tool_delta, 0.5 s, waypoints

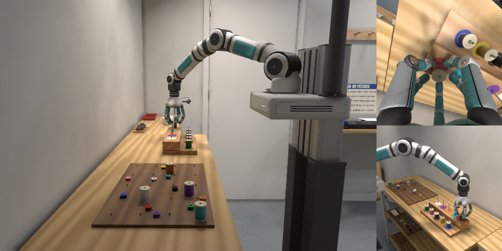R -82 284 1702, 0 100 0, -44 0 -90, 46, tips 0 -31 146, 29 -10 147, 18 25 146, -18 25 146, -29 -10 147. Base. Camera 396, 0 18 98, 100 -1 0

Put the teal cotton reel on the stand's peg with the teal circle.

R504508464500500500501t500501500i500500500m500500500r500500500l499500500 B500500500
